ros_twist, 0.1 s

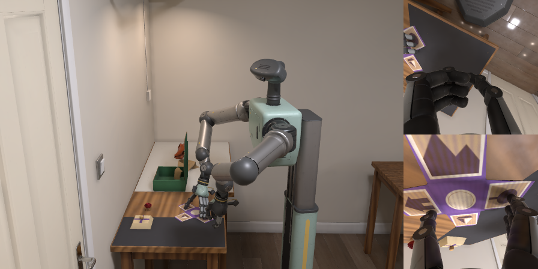R 414 -108 21, 31 29 -91, -58 81 6, 126, tips 0 -77 144, 23 75 146, 0 74 146, -23 74 146. L 348 173 101, 15 -21 -97, -19 95 -24, 0, tips 0 0 145, 23 -11 108, 0 -11 108, -23 -11 108. Base. Camera 569 1810 1073, -9 -95 -31, -99 10 0

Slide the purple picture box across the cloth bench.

right_twist: {linear: {x: 0.047, y: 0.111, z: 0.000}, angular: {x: -0.07, y: 0.03, z: 0.23}}
right_gripper: {position: 0.118}
right_thumb: {thumb_x: 0.000, thumb_y: 0.000, thumb_z: 0.000}
right_index: {index_x: 0.000, index_y: -0.010, index_z: 0.015}
right_middle: {middle_x: 0.000, middle_y: 0.000, middle_z: 0.000}
right_ring: {ring_x: 0.000, ring_y: 0.000, ring_z: 0.000}
left_twist: {linear: {x: 0.000, y: 0.000, z: 0.000}, angular: {x: 0.00, y: 0.00, z: 0.00}}
left_gripper: {position: 0.000}
left_thumb: {thumb_x: 0.000, thumb_y: 0.000, thumb_z: 0.000}
left_index: {index_x: 0.000, index_y: 0.000, index_z: 0.000}
left_middle: {middle_x: 0.000, middle_y: 0.000, middle_z: 0.000}
left_ring: {ring_x: 0.000, ring_y: 0.000, ring_z: 0.000}
cmd_vel: {linear: {x: 0.000, y: 0.000}, angular: {z: 0.00}}
